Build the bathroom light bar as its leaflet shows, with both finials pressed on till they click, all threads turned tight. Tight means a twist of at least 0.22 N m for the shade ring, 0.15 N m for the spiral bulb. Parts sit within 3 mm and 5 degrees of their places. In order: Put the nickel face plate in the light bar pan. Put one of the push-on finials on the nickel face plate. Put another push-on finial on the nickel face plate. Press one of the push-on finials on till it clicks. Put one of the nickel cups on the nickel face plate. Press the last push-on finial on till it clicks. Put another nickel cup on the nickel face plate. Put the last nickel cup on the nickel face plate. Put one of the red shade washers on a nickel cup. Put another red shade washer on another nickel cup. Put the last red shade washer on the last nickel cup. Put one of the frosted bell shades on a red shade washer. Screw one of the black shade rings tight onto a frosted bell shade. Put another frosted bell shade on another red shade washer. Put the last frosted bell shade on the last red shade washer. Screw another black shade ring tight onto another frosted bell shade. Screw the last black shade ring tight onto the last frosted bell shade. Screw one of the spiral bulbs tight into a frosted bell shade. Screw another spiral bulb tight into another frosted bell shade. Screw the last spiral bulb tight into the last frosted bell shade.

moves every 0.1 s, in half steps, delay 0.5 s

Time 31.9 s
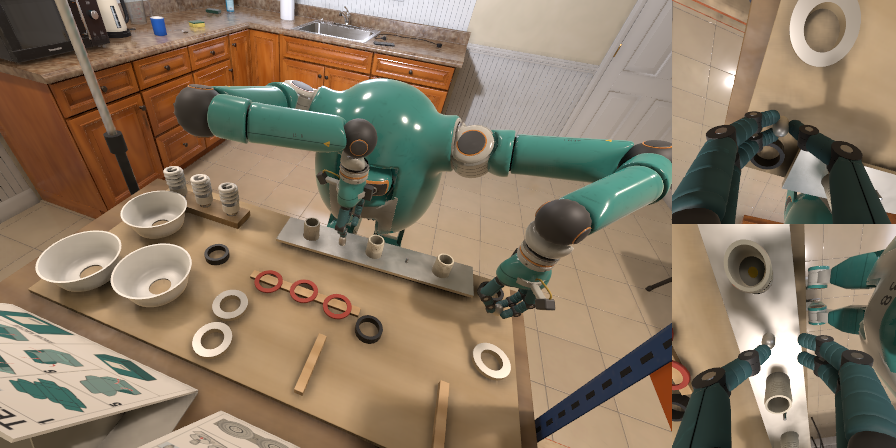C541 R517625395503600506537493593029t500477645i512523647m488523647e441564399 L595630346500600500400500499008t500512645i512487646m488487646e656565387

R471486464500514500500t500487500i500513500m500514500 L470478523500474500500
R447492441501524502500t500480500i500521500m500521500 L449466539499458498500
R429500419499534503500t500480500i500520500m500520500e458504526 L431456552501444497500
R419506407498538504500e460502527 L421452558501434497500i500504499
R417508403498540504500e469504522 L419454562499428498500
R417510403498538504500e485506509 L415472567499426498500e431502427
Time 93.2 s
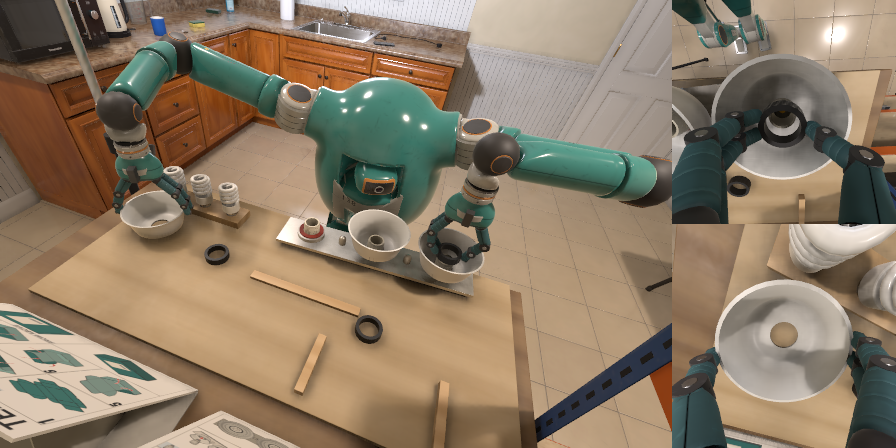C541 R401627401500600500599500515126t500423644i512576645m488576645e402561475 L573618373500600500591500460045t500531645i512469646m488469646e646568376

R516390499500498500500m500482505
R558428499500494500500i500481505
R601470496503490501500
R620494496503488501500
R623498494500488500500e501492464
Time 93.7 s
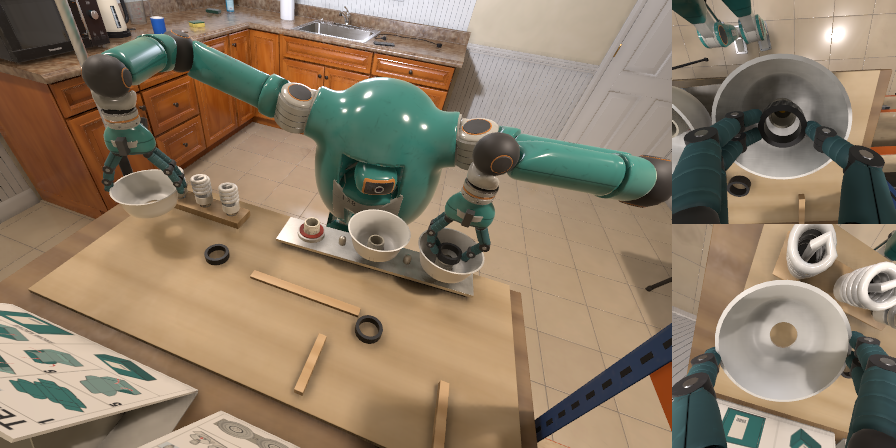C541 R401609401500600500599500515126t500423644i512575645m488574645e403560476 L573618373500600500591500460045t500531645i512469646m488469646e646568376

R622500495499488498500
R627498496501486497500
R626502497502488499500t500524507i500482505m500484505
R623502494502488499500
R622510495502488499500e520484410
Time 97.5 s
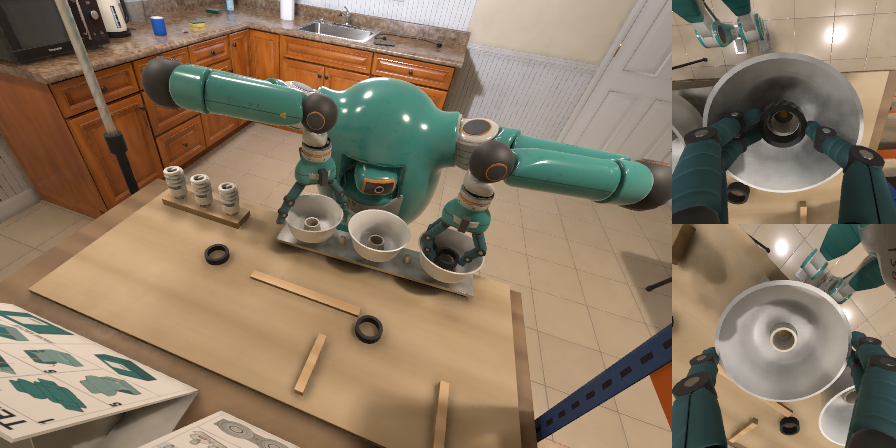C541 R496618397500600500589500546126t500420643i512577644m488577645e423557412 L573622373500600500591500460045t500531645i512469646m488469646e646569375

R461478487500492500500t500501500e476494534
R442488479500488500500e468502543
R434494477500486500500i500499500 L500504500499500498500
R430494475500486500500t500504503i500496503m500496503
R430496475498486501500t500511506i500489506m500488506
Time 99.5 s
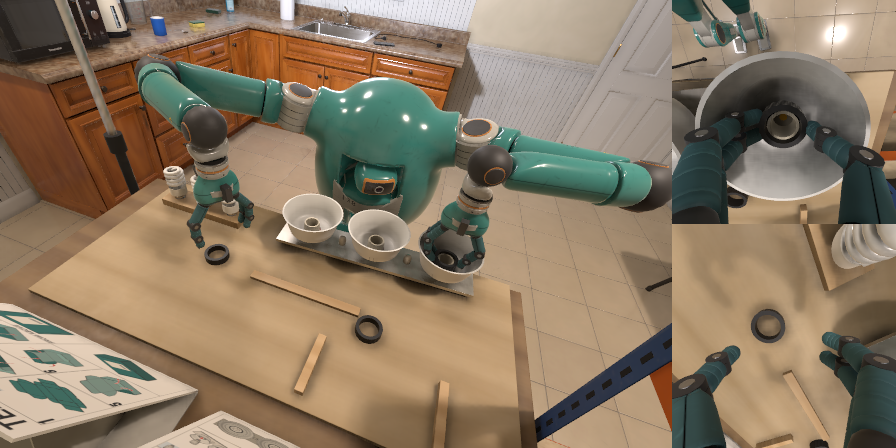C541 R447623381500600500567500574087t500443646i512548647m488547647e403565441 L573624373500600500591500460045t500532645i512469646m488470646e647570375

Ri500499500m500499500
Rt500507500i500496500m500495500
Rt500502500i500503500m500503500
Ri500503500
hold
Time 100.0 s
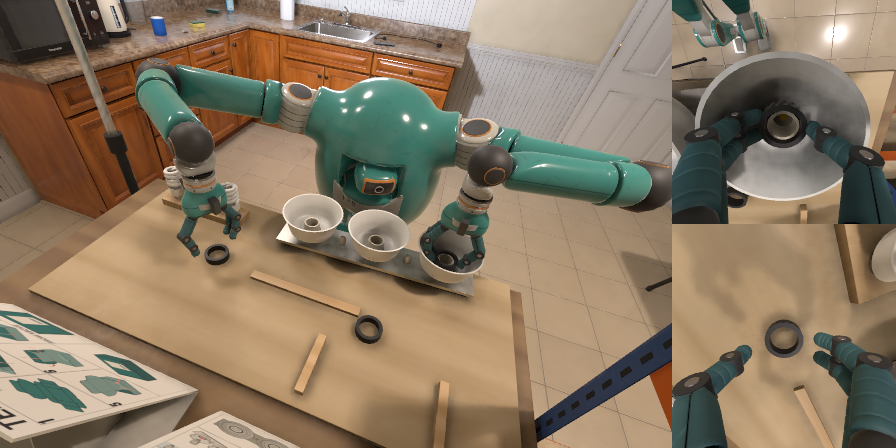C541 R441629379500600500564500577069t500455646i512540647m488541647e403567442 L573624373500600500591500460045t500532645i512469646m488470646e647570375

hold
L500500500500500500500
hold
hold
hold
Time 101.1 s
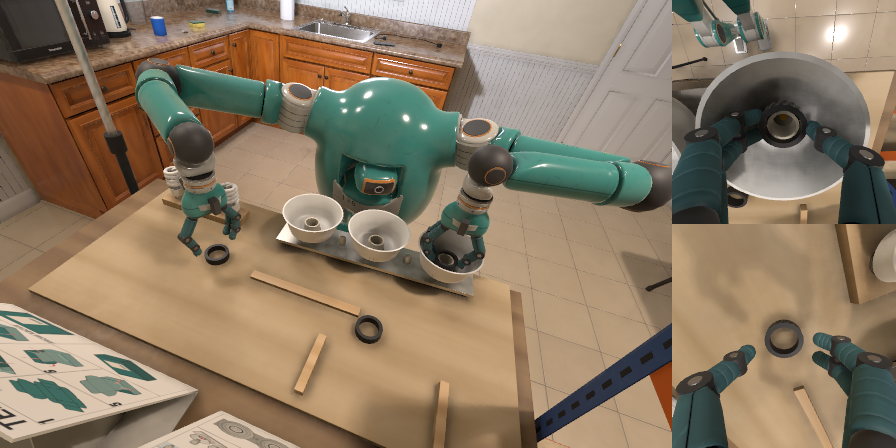C541 R442629379500600500564500577063t500459646i512540647m488540646e403567442 L573624373499600500591500460045t500532645i512469646m488470646e647570376

Rt500510498i500492499m500492499 L497504499500618500500m500510498
Rt500518495i500486497m500486497 L497504499500616500500t500486497
Rt500521494i500483496m500483496 L499504498500620500500
R499496498 L500504500502618499500e501508497
R499480498t500521494i500484496m500483496 L500504500502618499500
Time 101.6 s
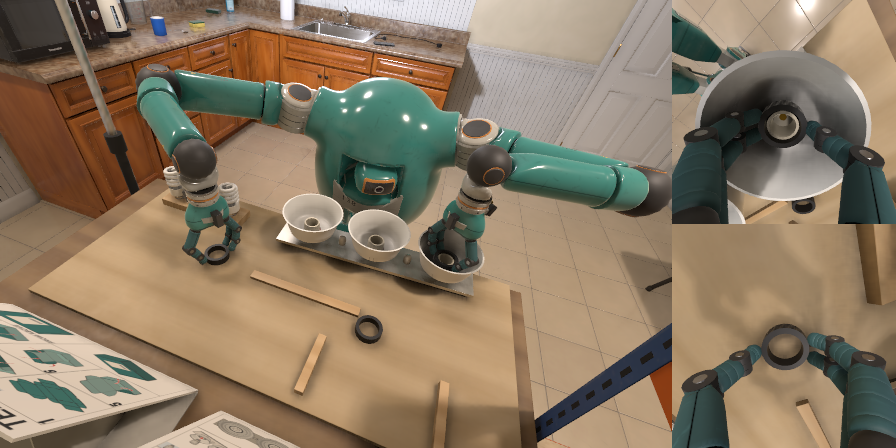C541 R442637378500600500564500577051t500466645i512534647m488534646e403570441 L573624373500600500537500407046t500532645i512469646m488469646e646573374

R504458500500496500500 L500502500501618502500
R524438509500478500500 L500502500501618502500
R546424516500456500500 L500502500500618500500
R566420523501434502500 L499502498502618499500e500510496
R579424529501420502500 L499502498502618499500
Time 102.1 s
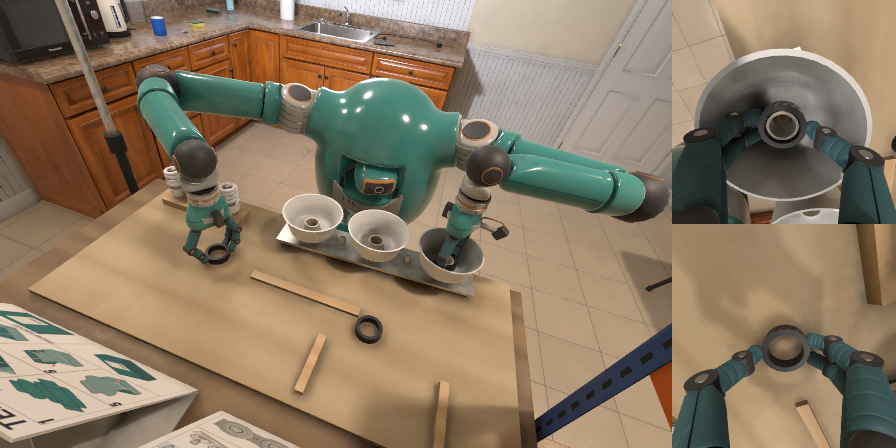C541 R442637378500600500564500577045t500469645i512531646m488532646e403570441 L572624373500600500434500425046t500531645i512468646m488469646e646575373

R586428529500414500500e522470463 L499502498501618502500
R586434529502414499500 L499502498501616502500
R587450531502412499500 L499502498501618502500
R588470532502412499500 L499502498502618499500i500511498
R588486532500412500500e539490438 L499502498502618499500e500512496
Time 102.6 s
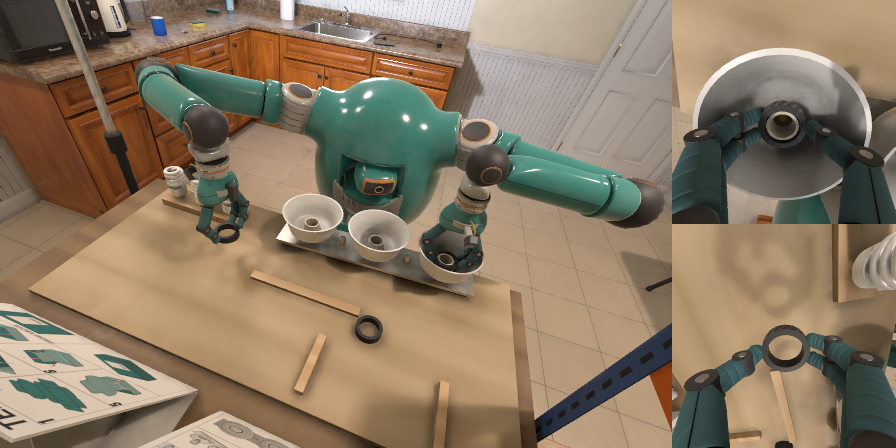C541 R451620381500600500538500593045t500469645i512531646m488532646e404565439 L572624374500600500403500524046t500531645i512468646m488469646e645578372

R587498531500412500500e544494435 L499502498501616502500
R584506530502414499500e549500432 L499502498501616502500
R575514526502424499500e550506436 L498502497503618501500
R547542515502452499500e529522456 L498502497502618499500e500496500
R518566506500482500500 L499502498502614499500t500489497i500508499m500507499
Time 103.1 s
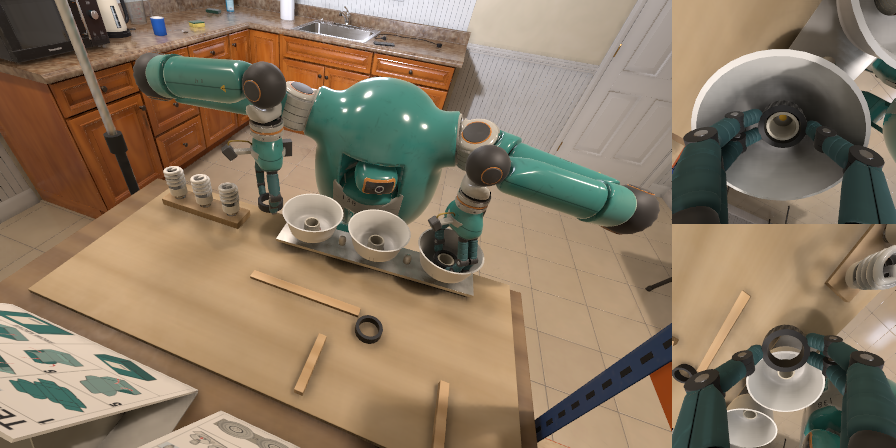C541 R475604390500600500457500590045t500469645i512531646m488532646e412560426 L573624374501600500477501597046t500532645i512468646m488469646e644582372

R503562501499496498500 L499502498500594500500t500496499i500502500m500502500
R500548500 L499502498503566501500t500501500i500499500m500499500
R499524498 L499500498502536499500t500501500i500497500m500497500e501502497
L500500500500512500500t500502500i500496500m500496500
Lt500502500
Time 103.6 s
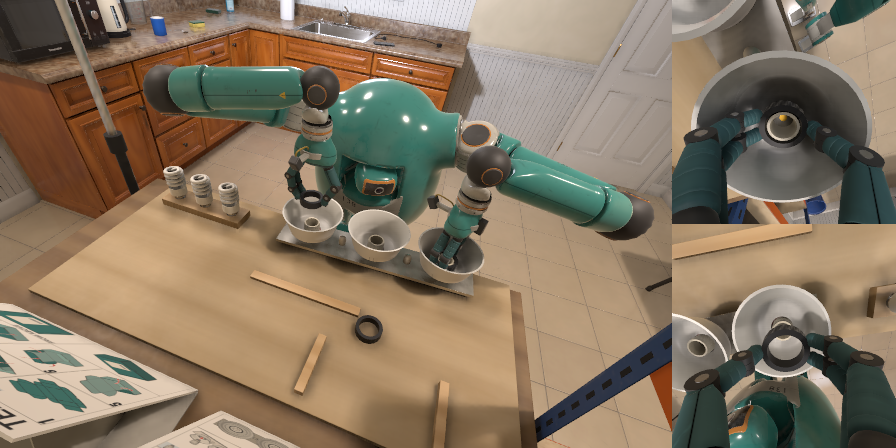C541 R495608397499600500409499542045t500469645i512531646m488532646e423561409 L573624374500600500576500565046t500532645i512469646m488470646e644584371

Lt500502500
hold
Lm500499500
hold
hold
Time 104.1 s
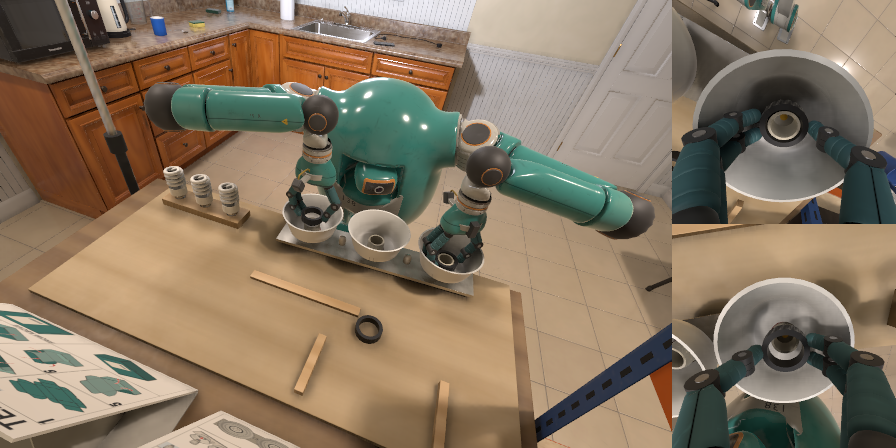C541 R496618397500600500408500540045t500469645i512531646m488532646e423567408 L573624373500600499598500518051t500535645i512467646m488467646e644584372

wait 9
R501510502
R501520502
R501524502
R502520499
R502518499
R500516500
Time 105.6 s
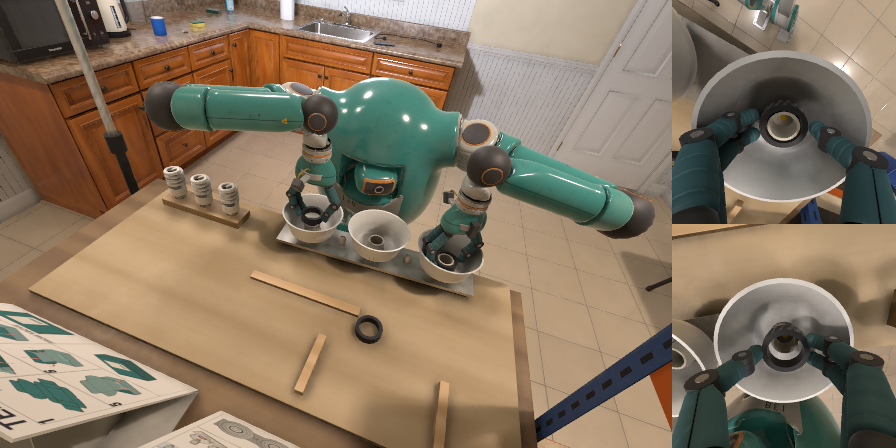C541 R496619397500600500408500540045t500469645i512531646m488532646e423568408 L573624373500600499598500519054t500537645i512465646m488465646e645584372

R500510500
hold
hold
R500504500500524500500t500517495i500486497m500485497 L499500498500476500500
R500504500500552500500t500515496i500487497m500487497e499490503 L499500498500448500500
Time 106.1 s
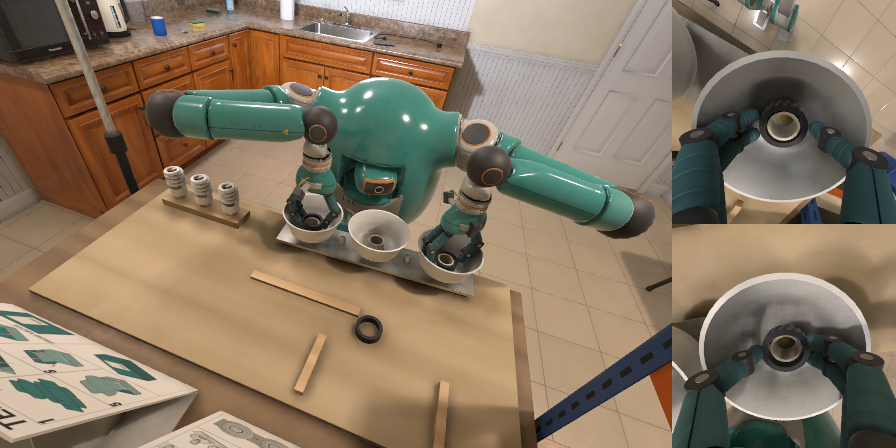C541 R496624397500600500408500540045t500470645i512531646m488532646e423570407 L573624373500600499598500519054t500537645i512465646m488465646e645584372

R500504500500582500500t500514497i500488498m500487498 L500500500500418500500
R500504500500606500500t500513497i500489498m500488498 L498500501500394500500
R500504500500616500500e497480507 L498500501499384498500
R500504500500616500500m500489498 L500500500499384498500
R500504500500618500500t500513497i500490498 L500500500498382501500e501480506
R500504500500620500500 L499500498498380501500i500499500
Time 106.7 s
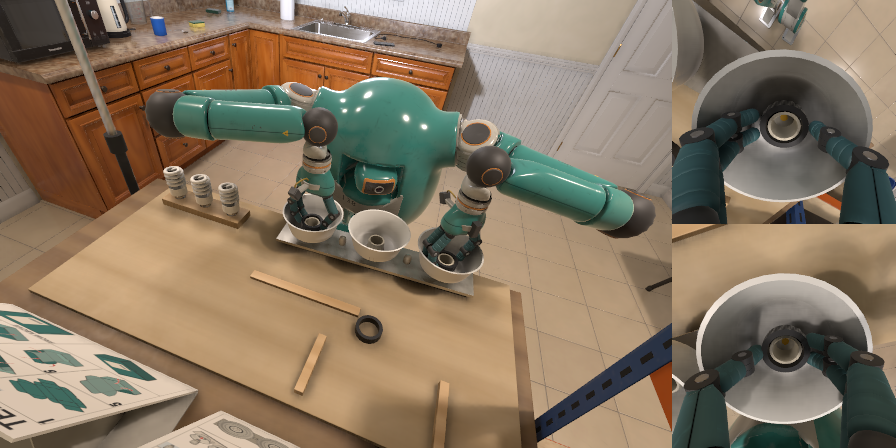C541 R496624397500600500417500556045t500469645i512531646m488532646e423570407 L573624373500600500593500537054t500537645i512465646m488465646e645584372

R500504500500618500500 L499500498497384499500
R500504500500618500500 L500500500499384498500
R501504502500616500500e503480505 L500500500500384500500
R501504502500618500500 L499500498498382501500m500499500e500482504
R501504502500618500500 L499500498497382499500
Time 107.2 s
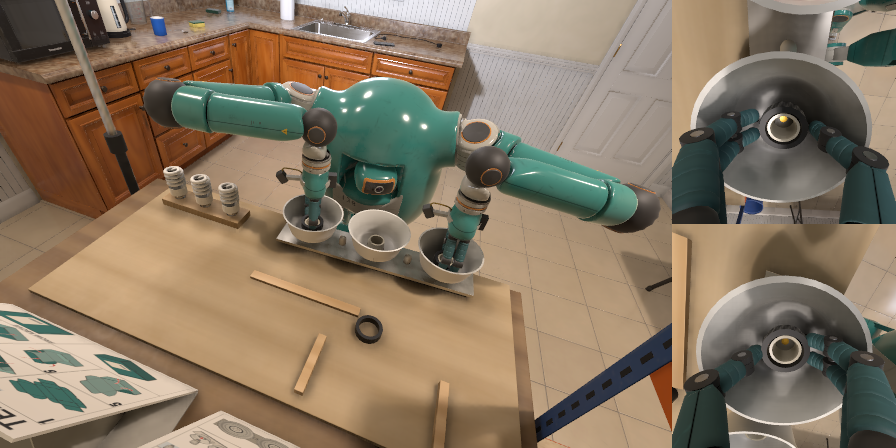C541 R496625397500600500506500600045t500469645i512531646m488532646e423565409 L572624374500600500514500599054t500537645i512465646m488465646e645580372

R500504500500618500500 L502500499499382498500
R500504500500618500500 L502500499500382500500
R501502502500618500500e504484502 L499500498498382501500
R500502500500618500500 L499500498497382499500
R502504499500618500500e506480506 L502500499499382498500
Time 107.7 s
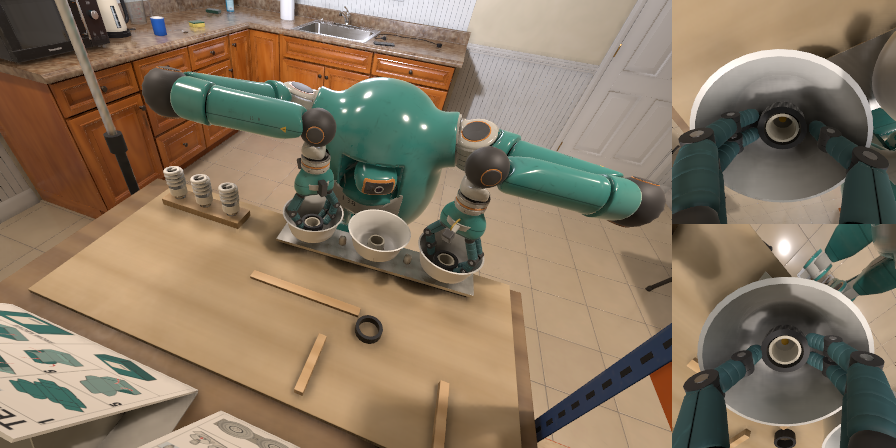C541 R495625397500600500591500541046t500469645i512531646m488532646e423561411 L572624373500600500418500558055t500537645i512465646m488465646e645577373

R502502499500618500500 L502500499500382500500
R502502499500618500500 L502500499500382500500m500499501
R502502499500618500500 L502502499499382498500
R502502499500616500500e508480505 L500500500497382499500e500484504
R502502499500616500500 L500500500497384499500
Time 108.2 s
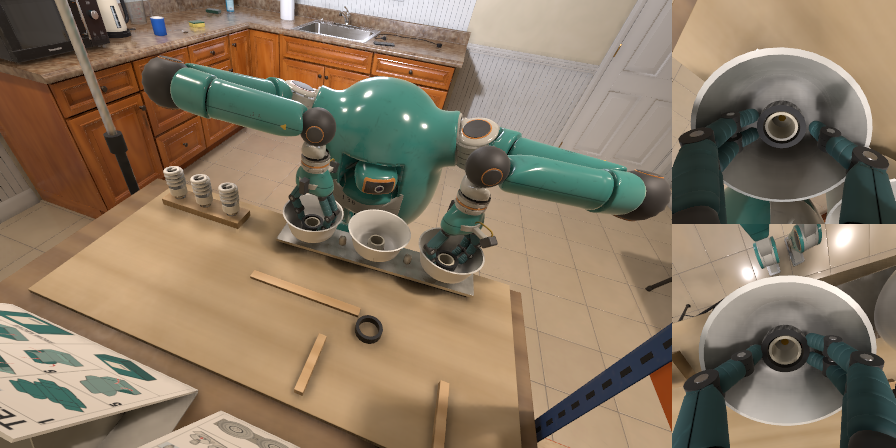C541 R495625397500600500578500438046t500469645i512531646m488532646e423557412 L572624373500600500412500453055t500537645i512465646m488464646e646574374

R500502500500616500500 L502500499499384498500
R501502497500618500500e508480505 L500500500500382500500
R501502497500614500500t500511498i500492499m500491499 L500500500498386501500t500496500i500504500m500505500
R500502500500592500500t500504500i500497500m500497500 L501500502497408499500t500495500i500505500
R500502500500562500500t500499500i500501500m500501500 L501500502499438498500t500495500m500505499
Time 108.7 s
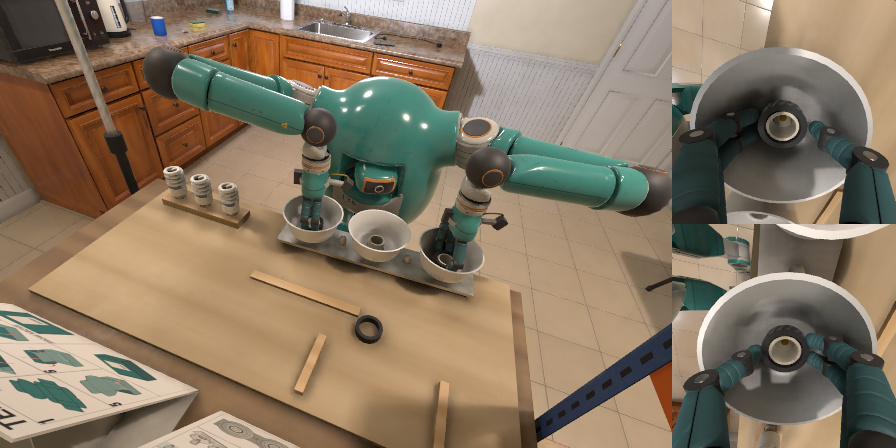C541 R496625397500600500470500404046t500469645i512531646m488532646e425551413 L572624373500600499513499401056t500537645i512465646m488464647e646571375

R500502500500512500500t500498500i500502500m500502500 L500500500502488499500i500502500
R500502500500462500500t500497500i500503500m500503500 L499500498503538501500t500489498i500507499m500507499
R498500501500418500500i500503500m500503500e499508498 L499500498501580502500t500482495i500513497m500513497
R498500501500392500500t500498500m500501500 L499500498501606502500t500480494i500515497m500515497e500502500
R498500501500384500500t500498500 L499500498500618500500i500515497
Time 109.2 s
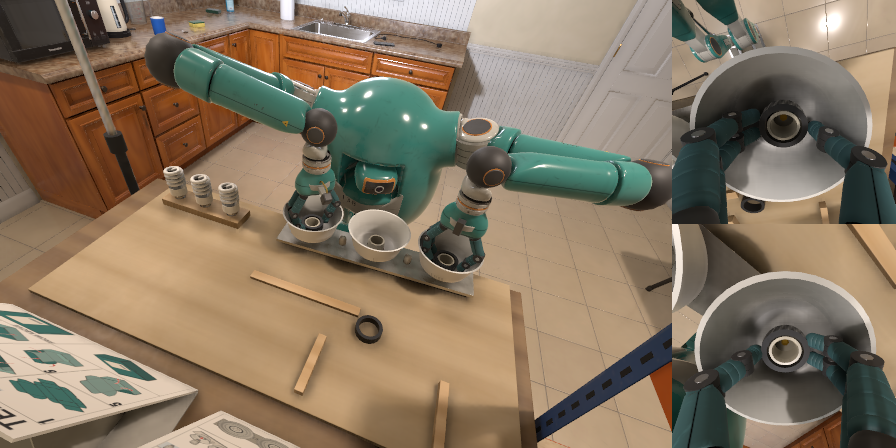C541 R496625397500600500406500465046t500468645i512531646m488532646e426547414 L573624373500600499586500450050t500534646i512467646m488467647e647569375

R500500500500382500500 L497500499500620500500t500484496i500514497m500513497
R500500500500382500500m500501500 L498500501503618501500t500486497i500513498m500512498
R500500500500380500500e495516496 L498500501503620501500t500488497i500512498m500511498
R497500499502380499500 L497500499501618502500i500511498m500510498e499504498
R497500499502380499500 L499500498501620502500t500489498i500510498m500509498
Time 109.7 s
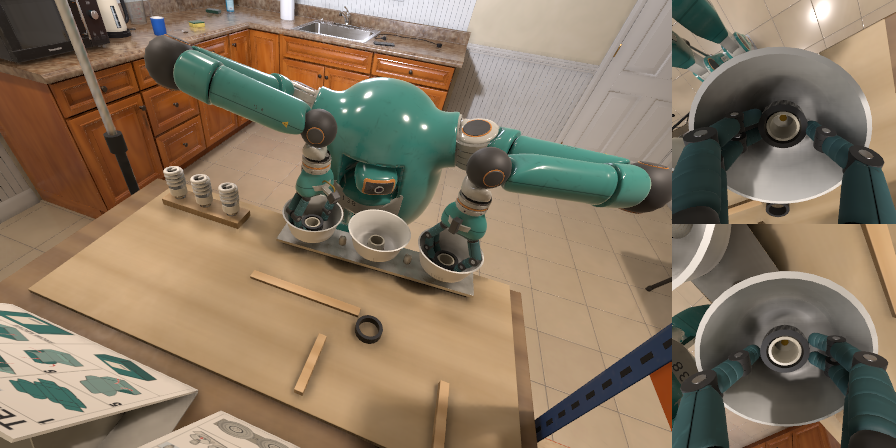C541 R496625397500600500429500430053t500465646i512535646m488535646e425549414 L573624373500600500559500419045t500531645i512468646m488469646e647570375

R499500498500382500500i500501500 L499500498500620500500t500490498
R500502500500382500500e497514495 L499500498500620500500
R499500498500382500500 L499500498503618501500t500491498m500509498
R499500498500382500500 L499500498503618501500i500510498e496504498
R501500497500380500500 L499500498501620502500i500509498
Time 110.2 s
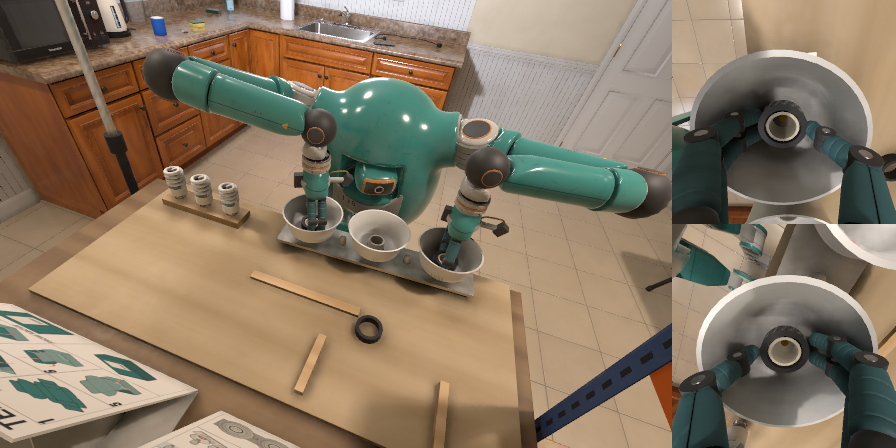C541 R496625397500600500542500409055t500463645i512535646m488536646e423555412 L572625373500600500444500417045t500531645i512468647m488469647e646573374

R502502499500382500500 L499500498501618502500
R500502500500380500500e500514496 L499500498500618500500
R499500498500378500500 L499500498500620500500
R500500500500380500500 L499500498501620502500
R502500499500382500500 L497500499501620502500t500489497i500510498e499510498
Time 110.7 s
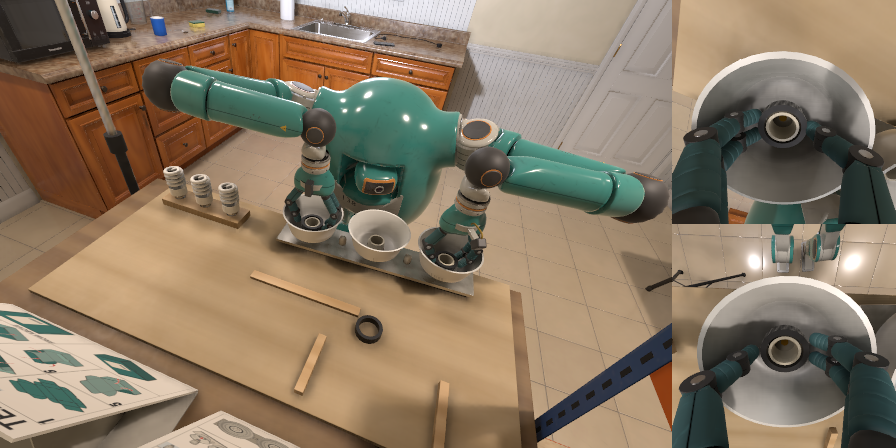C541 R495625397500600500599500487055t500463645i512536646m488536646e423559411 L572625373500600500400500504046t500531645i512468647m488469647e646575373

R502500499500382500500e503514493 L497500499501618502500m500509498
R500500500500380500500 L497500499501620502500
R500500500500382500500 L497500499500620500500t500488497i500510498m500510498
R500502500500382500500e501516494 L497500499502620499500t500487497i500511498e494510494
R500502500500380500500 L497500499503618501500t500486497
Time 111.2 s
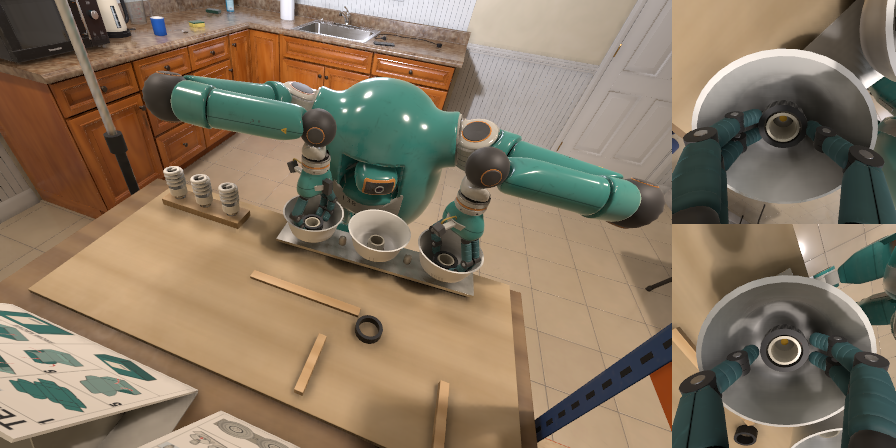C541 R496625397500600500555500583055t500463645i512536646m488536646e422564410 L573625374500600500459500591046t500532645i512468646m488469647e646579373

R501500502500384500500t500504500i500496500m500496500 L497500499503614501500t500490498i500508499m500507499
R498500501500406500500t500505500i500495500m500495500e501512497 L497500499500596500500t500496500i500502500m500502500
R498500501500434500500t500505500 L497500499500568500500t500501500i500499500m500499500
R500500500500462500500t500502500i500499500m500499500 L498500501500538500500t500501500i500497500m500497500
Rt500509498i500494499m500494499 Lt500502500i500496500m500496500
